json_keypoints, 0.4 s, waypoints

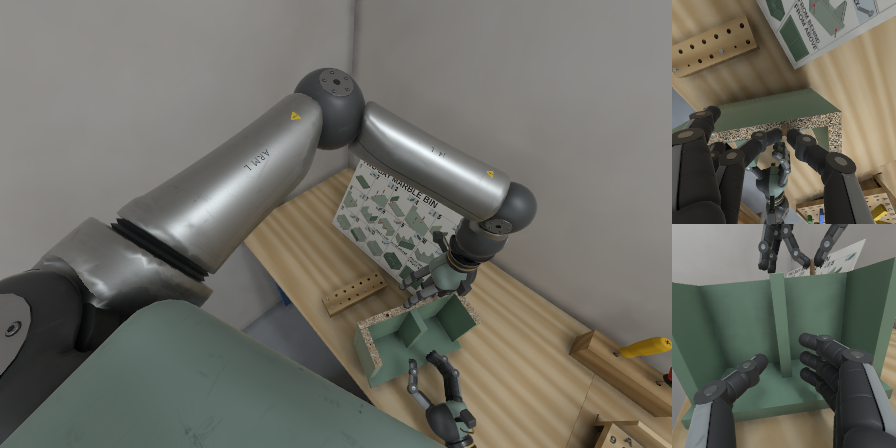R 330 -113 82, 76 65 2, 65 -76 -2, 36, tips 0 -28 145, 23 25 147, 0 26 147, -23 26 146. L 457 -81 207, 0 0 -100, 50 -86 -1, 3, tips 0 11 145, 23 -78 145, 0 -9 146, -23 -78 145. Base. Camera 124 30 774, 57 28 -77, 43 -90 0
{"right": {"points": [238.5, -190.5, 79.6, 311.6, -91.3, 82.0, 347.8, -133.7, 81.1], "thumb": [0.0, -27.6, 144.8], "index": [23.0, 25.5, 146.7], "middle": [0.0, 25.9, 146.7], "ring": [-23.0, 25.6, 146.4]}, "left": {"points": [457.9, -81.1, 326.8, 463.2, -90.5, 206.7, 451.6, -70.6, 206.9], "thumb": [0.0, 11.5, 145.0], "index": [23.0, -77.6, 144.7], "middle": [0.0, -9.2, 146.3], "ring": [-23.0, -78.0, 145.1]}, "base": [0.0, 0.0, 0.000]}

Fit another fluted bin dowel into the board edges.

{"right": {"points": [238.5, -190.4, 79.6, 311.4, -91.1, 81.9, 348.0, -133.8, 81.0], "thumb": [0.0, -28.1, 145.4], "index": [23.0, 25.9, 146.8], "middle": [0.0, 26.3, 146.8], "ring": [-23.0, 26.6, 146.6]}, "left": {"points": [457.3, -81.0, 329.3, 462.9, -91.1, 209.2, 450.2, -69.3, 209.4], "thumb": [0.0, 12.6, 145.1], "index": [23.0, -77.7, 144.6], "middle": [0.0, -10.3, 146.3], "ring": [-23.0, -77.7, 145.3]}, "base": [0.0, 0.1, 0.000]}
